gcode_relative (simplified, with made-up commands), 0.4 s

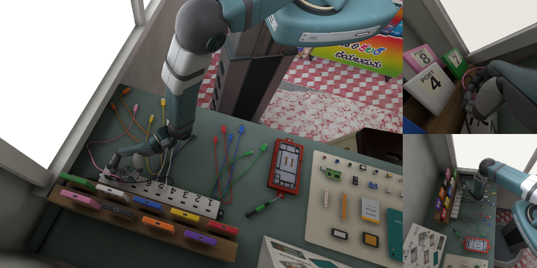R 323 -554 865, 83 -47 -31, -49 -87 0, 0, tips 18 38 106, 20 52 108, 6 44 73. Base. Camera 561 -414 1599, -42 15 -89, 20 98 7

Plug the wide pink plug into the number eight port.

G91 G1 X1.3 Y-2.9 Z-2.6
M100 (thumb) 0.0 3.9 -1.8
M100 (index) 0.2 -2.7 -2.5
M100 (middle) 0.0 0.1 -2.4
